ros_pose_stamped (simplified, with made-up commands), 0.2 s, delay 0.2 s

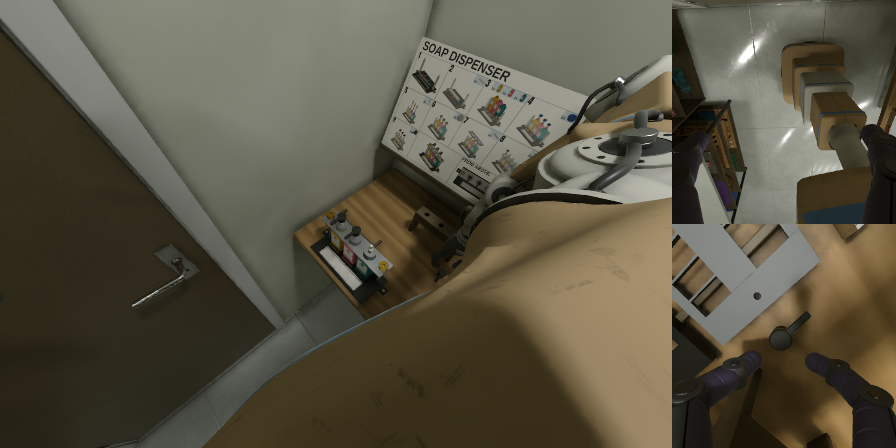R 98 -506 916, -1 0 -100, 67 74 -1, 36, tips 0 -27 146, 0 26 147. L 332 229 1364, -18 0 -98, 0 -100 0, 126, tips 0 75 146, 0 -74 147. Base. Head -40 55. Camera 69 -49 1582, 44 -37 -82, -64 -77 0
right_pose: {position: {x: 0.0977, y: -0.5057, z: 0.9161}, orientation: {x: -0.362, y: -0.932, z: 0.002, w: 0.003}}
right_gripper: {position: 0.0363}
right_thumb: {thumb_x: 0.0000, thumb_y: -0.0270, thumb_z: 0.1458}
right_index: {index_x: 0.0000, index_y: 0.0259, index_z: 0.1469}
left_pose: {position: {x: 0.3320, y: 0.2291, z: 1.3635}, orientation: {x: -0.996, y: -0.001, z: 0.091, w: 0.000}}
left_gripper: {position: 0.1261}
left_thumb: {thumb_x: 0.0000, thumb_y: 0.0746, thumb_z: 0.1460}
left_index: {index_x: 0.0000, index_y: -0.0740, index_z: 0.1466}
base: {forward: 0.0000, left: 0.0000, turn_left: 0.000}
head: {pan: -0.697, tilt: 0.959}

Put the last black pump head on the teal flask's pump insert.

right_pose: {position: {x: 0.0927, y: -0.5063, z: 0.9086}, orientation: {x: -0.351, y: -0.936, z: 0.001, w: 0.004}}
right_thumb: {thumb_x: 0.0000, thumb_y: -0.0275, thumb_z: 0.1457}
right_index: {index_x: 0.0000, index_y: 0.0258, index_z: 0.1464}
left_pose: {position: {x: 0.3318, y: 0.2292, z: 1.3636}, orientation: {x: -0.996, y: 0.000, z: 0.091, w: 0.000}}
base: {forward: -0.0002, left: 0.0001, turn_left: 0.000}
